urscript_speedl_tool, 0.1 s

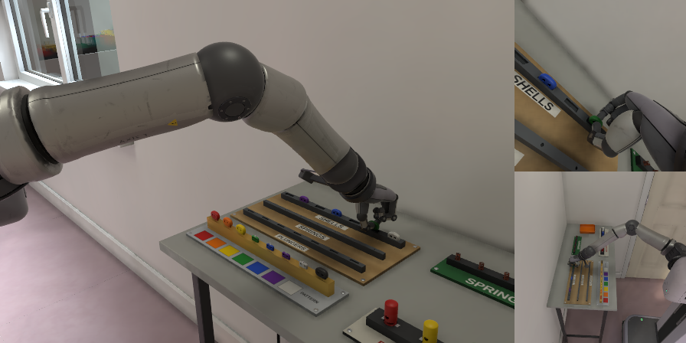R 197 463 836, 8 100 6, 82 -10 57, 0, tips 15 30 90, 15 47 92, 6 36 57, -8 34 51. Base. Camera 1265, -2 38 93, 100 5 0

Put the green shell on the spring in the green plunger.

speedl(in_tool([0.029, -0.047, -0.090, 0.00, 0.00, 0.00]), a=5)
rq_move(255)
set_thumb([0.000, 0.000, 0.000])
set_index([0.000, 0.000, 0.000])
set_middle([0.000, 0.000, 0.000])
set_ring([0.000, 0.000, 0.000])
set_base([0.000, 0.000, 0.00])
